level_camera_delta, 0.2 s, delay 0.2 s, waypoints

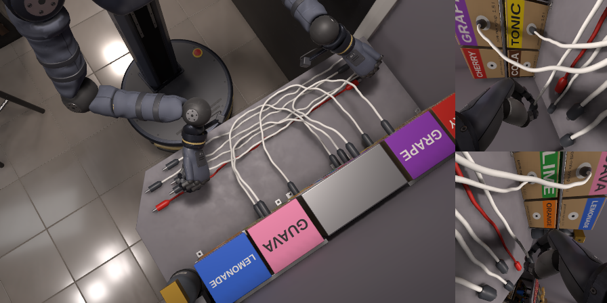R -117 1049 116, -57 71 -42, 56 -5 -83, 5, tips 14 32 124, 16 60 125, 7 44 67, -10 40 59, -21 40 53. L 417 1042 467, 62 70 34, -52 5 85, 4, tips 14 -33 124, 17 -60 126, 6 -44 65, -10 -40 58, -22 -41 53. Camera 1117, 0 98 20, 100 0 0

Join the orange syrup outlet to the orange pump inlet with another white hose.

R465457566501492504495t502521492i503479492m500500496r500501497l500501498 L442459566505512499496t504478492i502521491m500500499r500498498l500499498
